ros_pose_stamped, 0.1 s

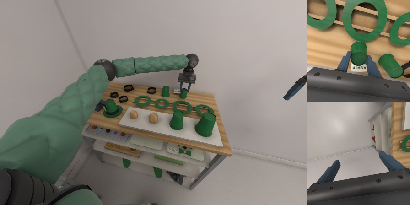R 639 -523 242, 0 0 -100, 0 100 0, 110. L 823 -44 97, 0 0 -100, 1 100 0, 42. Base. Head 14 39. Camera 146 15 515, 74 19 -64, 25 -97 -1
right_pose: {position: {x: 0.6390, y: -0.5230, z: 0.2415}, orientation: {x: 0.000, y: 1.000, z: 0.002, w: 0.002}}
right_gripper: {position: 0.1100}
left_pose: {position: {x: 0.8234, y: -0.0435, z: 0.0970}, orientation: {x: 0.003, y: 1.000, z: 0.002, w: 0.002}}
left_gripper: {position: 0.0419}
base: {forward: 0.0000, left: 0.0000, turn_left: 0.000}
head: {pan: 0.249, tilt: 0.687}

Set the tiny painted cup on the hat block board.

right_pose: {position: {x: 0.6388, y: -0.5223, z: 0.2420}, orientation: {x: 0.000, y: 1.000, z: 0.002, w: 0.002}}
left_pose: {position: {x: 0.7919, y: -0.0059, z: 0.1192}, orientation: {x: 0.003, y: 1.000, z: 0.002, w: 0.000}}
left_gripper: {position: 0.0410}
base: {forward: 0.0000, left: -0.0001, turn_left: 0.000}
head: {pan: 0.251, tilt: 0.688}
